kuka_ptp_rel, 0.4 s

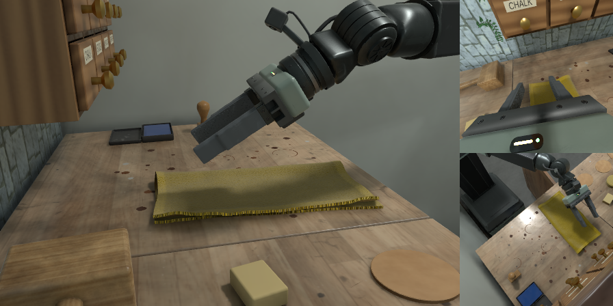R joints -20 232 -34 -40 38, 974 231 974, 84 -8 -53, -6 -100 5, 62. Torso joints 611. Camera 1037 765 1140, -17 -93 -32, -98 19 -3

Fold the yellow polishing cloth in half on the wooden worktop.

PTP_REL {A1 0.09, A2 -99.4, A3 0.09, A4 4.45, A5 1.40}
GRIP(110.0)
